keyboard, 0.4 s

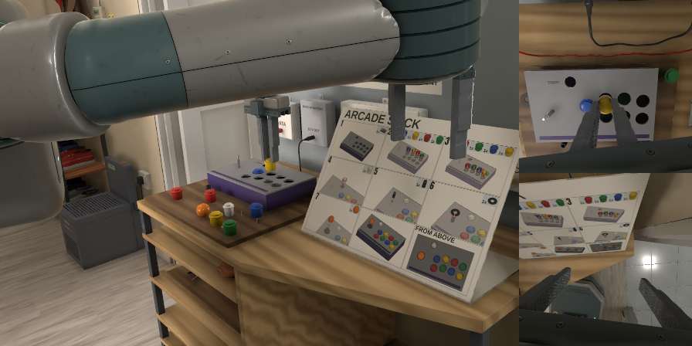R 250 224 794, 0 100 0, 41 0 -91, 128. L -2 384 1325, 0 100 0, 70 0 -72, 23. Base. Camera 496, -2 31 95, 100 8 0

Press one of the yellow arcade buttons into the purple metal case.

L> f21 x23
